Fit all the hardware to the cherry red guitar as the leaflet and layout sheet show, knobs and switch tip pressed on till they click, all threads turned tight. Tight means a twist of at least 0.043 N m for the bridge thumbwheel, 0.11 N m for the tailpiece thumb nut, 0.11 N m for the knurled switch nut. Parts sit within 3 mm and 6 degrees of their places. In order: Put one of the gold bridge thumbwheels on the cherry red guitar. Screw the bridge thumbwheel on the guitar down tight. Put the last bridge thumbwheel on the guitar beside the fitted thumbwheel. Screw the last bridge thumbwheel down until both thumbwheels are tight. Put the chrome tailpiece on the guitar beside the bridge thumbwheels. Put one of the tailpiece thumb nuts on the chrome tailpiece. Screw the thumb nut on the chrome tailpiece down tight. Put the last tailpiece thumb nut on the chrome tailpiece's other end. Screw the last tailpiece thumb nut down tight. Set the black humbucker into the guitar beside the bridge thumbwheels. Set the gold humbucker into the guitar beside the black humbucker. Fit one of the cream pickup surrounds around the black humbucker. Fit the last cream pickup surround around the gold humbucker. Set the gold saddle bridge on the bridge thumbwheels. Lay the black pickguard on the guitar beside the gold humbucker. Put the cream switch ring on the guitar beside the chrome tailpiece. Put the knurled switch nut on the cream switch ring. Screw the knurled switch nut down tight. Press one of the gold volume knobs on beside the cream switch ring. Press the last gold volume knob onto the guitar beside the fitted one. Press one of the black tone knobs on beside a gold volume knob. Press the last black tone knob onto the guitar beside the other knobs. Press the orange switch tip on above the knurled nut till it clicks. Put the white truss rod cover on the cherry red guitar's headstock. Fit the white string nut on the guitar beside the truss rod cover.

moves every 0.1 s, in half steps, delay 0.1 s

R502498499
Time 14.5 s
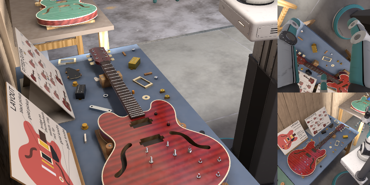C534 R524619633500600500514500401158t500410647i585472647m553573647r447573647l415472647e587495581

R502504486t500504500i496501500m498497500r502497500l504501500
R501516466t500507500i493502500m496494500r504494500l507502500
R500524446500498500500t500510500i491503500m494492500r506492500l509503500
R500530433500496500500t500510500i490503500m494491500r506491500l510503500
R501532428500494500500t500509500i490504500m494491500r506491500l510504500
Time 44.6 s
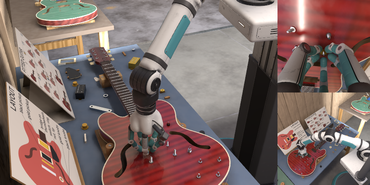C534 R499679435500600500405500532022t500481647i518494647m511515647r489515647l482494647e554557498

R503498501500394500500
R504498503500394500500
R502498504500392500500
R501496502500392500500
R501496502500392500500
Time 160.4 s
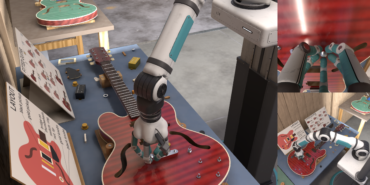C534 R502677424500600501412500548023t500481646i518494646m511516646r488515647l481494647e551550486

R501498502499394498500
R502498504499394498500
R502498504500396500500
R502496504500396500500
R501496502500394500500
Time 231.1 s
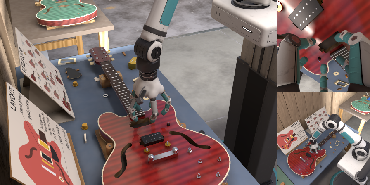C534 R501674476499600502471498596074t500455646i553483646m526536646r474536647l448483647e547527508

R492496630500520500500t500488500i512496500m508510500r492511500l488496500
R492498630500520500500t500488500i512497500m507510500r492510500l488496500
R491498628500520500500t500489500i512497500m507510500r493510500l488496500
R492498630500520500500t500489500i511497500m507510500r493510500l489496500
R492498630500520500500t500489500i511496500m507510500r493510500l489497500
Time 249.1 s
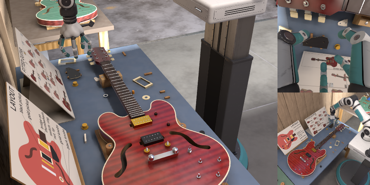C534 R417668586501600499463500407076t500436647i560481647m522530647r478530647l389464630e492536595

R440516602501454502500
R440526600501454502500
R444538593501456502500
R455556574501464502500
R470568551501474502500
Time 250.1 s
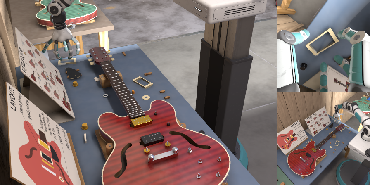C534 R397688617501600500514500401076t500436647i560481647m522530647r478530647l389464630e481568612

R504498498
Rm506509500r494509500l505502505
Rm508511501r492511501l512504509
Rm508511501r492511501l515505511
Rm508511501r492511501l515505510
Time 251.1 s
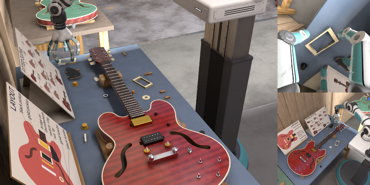C534 R397688617500600500514500401109t500436647i560481647m536550647r464550647l417473647e481567612

Rl506502501
Rl505502500
Rl505501500
Rl505501500
Rl505502500
Rl505502500
R504498498l505502500
Rl505501499
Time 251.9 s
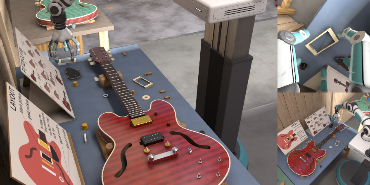C534 R397688617500600500514500401111t500436647i560481647m537551647r463551647l431478648e481568612

Rl505501499
Rl504501499
Rl504502499
Rl503501499
R505500497
R508506494
R508516494501498502500
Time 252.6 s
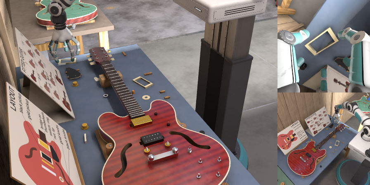C534 R397688616500600500514500401111t500436647i560481647m537551647r463551647l440480647e481567612

R505524497
R504528498
R502526499
R503524501
R503520501
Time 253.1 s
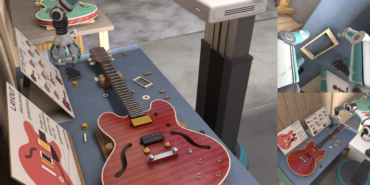C534 R398695615500600500514500401111t500436647i560481647m537551647r463551647l440480647e481571611

R503512501
hold
Ri500499500
Ri500499499m500501500
Ri500498499m500501499
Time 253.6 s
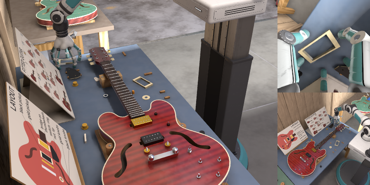C534 R398697616500600500515500401111t500436647i560480647m537551647r463551647l440480647e481574612

Ri490502500m500502499l510503500
Ri490503500l511504500
Ri489505500m500501500l515505499
Ri487506499m500499500
Ri487506499
Rm500499501
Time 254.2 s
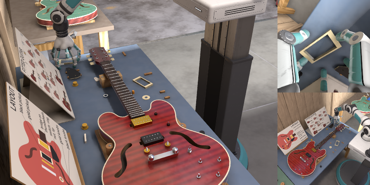C534 R398697616500600500515500401112t500436647i553483646m537552646r463551646l449485646e481574612

Ri487504500r499501501
Ri498499500
R502502499i497497500
Ri496495500r500500499
Ri493495499
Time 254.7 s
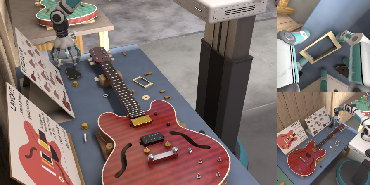C534 R398697616500600500515500401111t500436647i553484647m538551647r463551647l449485646e481574612

Ri491496499m499499500r498501499
Ri489497499r499500500
R503496501i487500498m499500499
R503486501
R503470501i498506500m500501500r501500500
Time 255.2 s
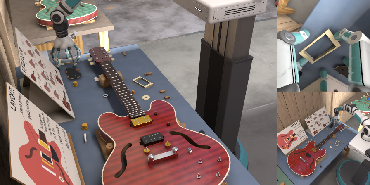C534 R398697616500600500514500401111t500436647i551479646m537551646r462551646l448485646e481574611

R504454498i498510500
R510440488i497513500
R520432472i494510500
R533434450498498501500i490504500
R547442425i487495500
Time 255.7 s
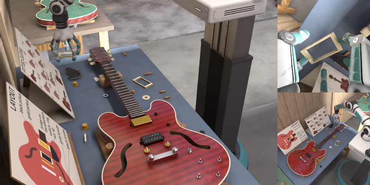C534 R401684612499600500514500401112t500436647i554492647m537552647r463551646l450485646e482561610

R557452409499496498500
R565464398499496498500
R567476392497496499500
R568486391497496499500
R568492391497496499500
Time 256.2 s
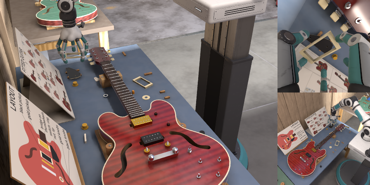C534 R417674586499600499518499402112t500436647i551486648m537552647r463551646l447485646e489541598

R568494391497496499500
R568496391497496499500
R568498391497496499500
R568498391497496499500
R568500391497496499500
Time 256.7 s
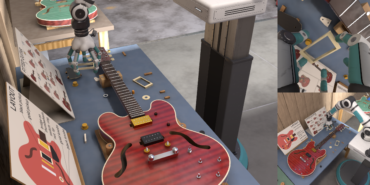C534 R435673557499600497521498402111t500436647i551486648m537552647r463551646l447485646e497533583

R568498391498496501500
R568498391498496501500
R568498391497496499500
R568500394497496499500
R568498394496494500500
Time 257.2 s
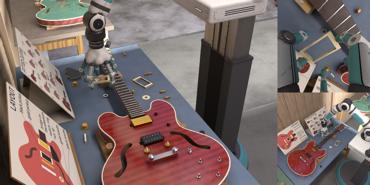C534 R454673527499600497525497403111t500436647i551486648m537552647r463551646l447485646e506531567

R568498394
R567498392497496499500
R568498391497496499500
R567498392497496499500
R568498394498496501500
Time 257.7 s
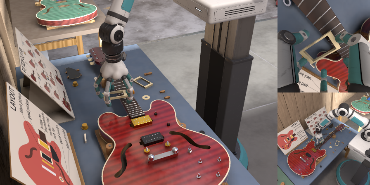C534 R472674498499600495529495404111t500436647i551486648m537552647r463551646l447485646e517533552

R568498394498496501500
R568496391496496500500
R568500394496496500500
R566500395496496500500
R563500403497496499500
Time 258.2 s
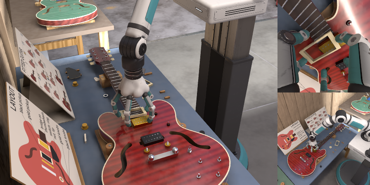C534 R491674469498600493532494405111t500436647i551486648m537552647r463551646l447485646e528540539

R557500413498496501500
R547502425
R540502437
R530504453497498499500
R521508471
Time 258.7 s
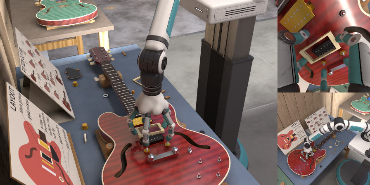C534 R504675448498600493534494406111t500436647i551486648m537552647r463551646l447485646e536551530

R512508485
R506504495
hold
hold
hold
hold
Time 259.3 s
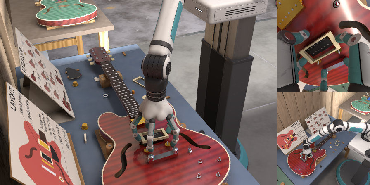C534 R506677445499600492535493406111t500436647i551486648m537552647r463551646l447485646e538555528

hold
R500496504
hold
R500496504
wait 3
R501496506503496501500
R498496510504494500500
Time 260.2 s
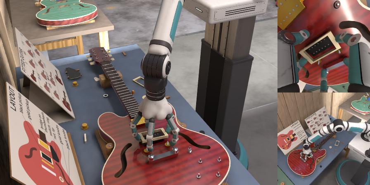C534 R506677445499600492535493406111t500436647i551486648m537552647r463551646l447485646e537554528

R499500507
R500504504
R501506502
R501504502
R501502502
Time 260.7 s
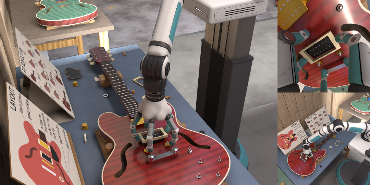C534 R506678446499600494537495407111t500436647i551486648m537552647r463551646l447485646e537556528

R501500502
R500500500
R499498498
hold
R500498500502498499500
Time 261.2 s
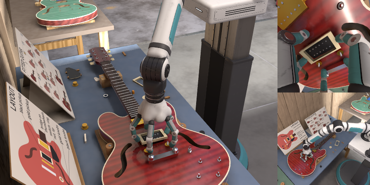C534 R505679445499600494537495407111t500436647i551486648m537552647r463551646l447485646e537557527

R500498500504498500500i499497498
R500500500504500500500i499495497
R500500500504500500500i499493497
R502502504506500499500i495495497
R501502502508500498500i492498499
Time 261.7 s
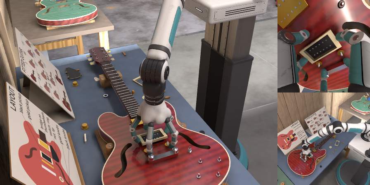C534 R505679445499600497538498407111t500436647i554482646m537552647r463551646l449485646e537560526

R502502504506500499500i489502501
R504504503504500500500i495505502
R504504504504500498500i501504502
Ri506504501
Ri510505502r500500501
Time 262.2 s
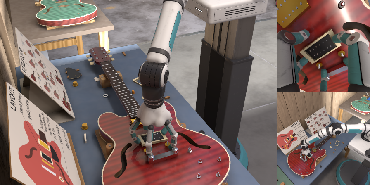C534 R505680445500600503538502407111t500436647i546482646m537552647r463551646l451485646e537565525

Ri513505501
R502498504i512504501
Ri503499500
Ri495497500r500501500
Ri493496499
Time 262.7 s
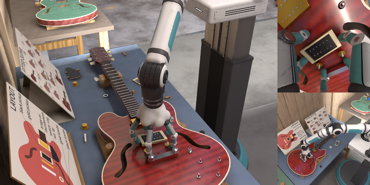C534 R505680445500600503538502407111t500436647i559488647m537552647r463551647l451485646e537566525

Ri494498500r500501499
Rt500489500i515493499r500501498l485495500
Rt500487499i515494499l484495500
Rt500487499i515494499l484495499
R501496502t500490499i509497500r500502500
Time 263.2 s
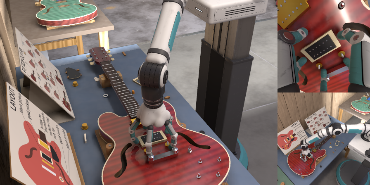C534 R505680445501600503538503407117t500428647i562480647m537552647r463551646l442482647e537565525

Rt500492500i506498500r500502501l500500499
Rt500493500r501502502l504501500
Rt500493499r501501502
Rt500492499r501501502
Rt500492498
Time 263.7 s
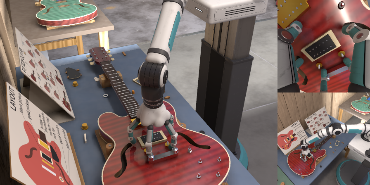C534 R505680445501600503538502407126t500415646i571477646m537552647r463552647l438481646e537566525

Rt500493498
Rt500492497r500500499
Rr499500498
Rt500494498r497502497
Rt500495498r497502497
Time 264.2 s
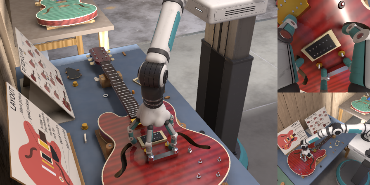C534 R505680445501600503538502407133t500403643i571477646m537552647r463551647l439481646e537565525

Rr497502497
R502484504t500498499
R502468508r499503500
R500456536500502500500r501501502
R499454570500504500500r502499503l501500501
